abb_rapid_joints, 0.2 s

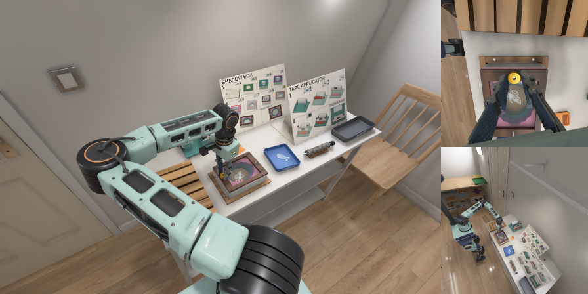R joints -35 85 -83 116 -91 -82 173, 429 -156 96, -1 1 -100, 96 27 0, 26. Torso joints 426. Base. Head -29 46. Camera -10 97 764, 61 -33 -72, -48 -88 0
MoveAbsJ [-34.7,85.3,-82.8,116.2,-91.3,-82.3,173.2], vmax, fine, tool0;
g_MoveTo 26.5;
Set_torso [426.4];
Set_base [0.0,0.0,0.0];
Set_head [-28.6,45.8];

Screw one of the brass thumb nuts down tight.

MoveAbsJ [-34.9,85.6,-82.9,116.3,-91.3,-81.9,173.0], vmax, fine, tool0;
g_MoveTo 35.0;
Set_base [0.2,-0.2,0.0];
